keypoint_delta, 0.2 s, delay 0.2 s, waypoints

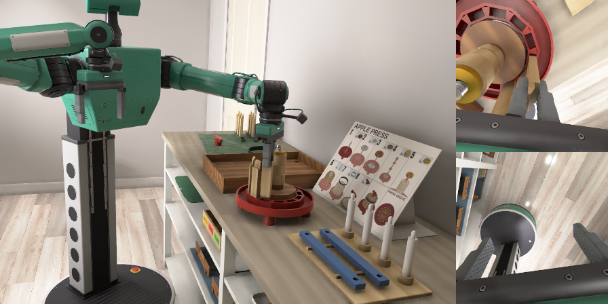R -324 209 1100, 0 100 0, -64 0 -77, 110. L 137 347 1211, 1 100 -1, -47 -1 -88, 13. Base. Camera 530, 1 26 97, 100 -5 0

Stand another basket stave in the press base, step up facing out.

R501500500499500500499500500 L500512500506500512494500488 B499499500
